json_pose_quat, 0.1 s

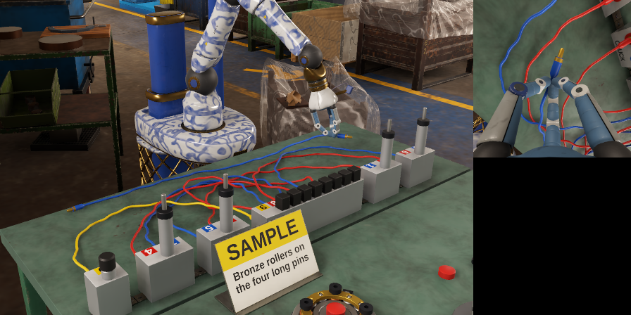R 505 191 106, 26 18 -95, 48 -87 -4, 0, tips 0 -11 148, 6 4 149, -2 4 145. Base. Camera 1649 -1074 764, -72 56 -40, 61 79 -1
{"arm": {"position": [0.505, 0.191, 0.106], "rotation": [0.057, -0.956, -0.244, -0.152], "gripper": 0.000, "thumb": [0.000, -0.011, 0.148], "index": [0.006, 0.004, 0.149], "middle": [-0.002, 0.004, 0.145]}, "base": [0.000, 0.000, 0.000]}

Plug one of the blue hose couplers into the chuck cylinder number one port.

{"arm": {"position": [0.531, 0.175, 0.104], "rotation": [0.048, -0.971, -0.173, -0.159], "gripper": 0.026, "thumb": [0.000, 0.014, 0.132], "index": [-0.023, -0.014, 0.122], "middle": [0.020, -0.011, 0.126]}}
